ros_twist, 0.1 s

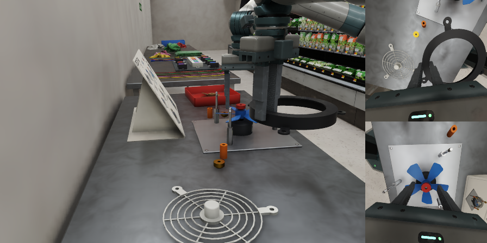R 571 -10 921, 0 0 -100, 98 20 0, 76. L 483 304 991, 1 1 -100, -65 -76 -1, 23. Camera 469 959 1189, 29 -90 -32, -96 -29 -3

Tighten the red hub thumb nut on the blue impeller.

right_twist: {linear: {x: 0.000, y: 0.000, z: 0.000}, angular: {x: 0.00, y: 0.01, z: 2.16}}
right_gripper: {position: 0.076}
left_twist: {linear: {x: 0.000, y: 0.000, z: 0.000}, angular: {x: 0.00, y: 0.00, z: 0.00}}
left_gripper: {position: 0.000}
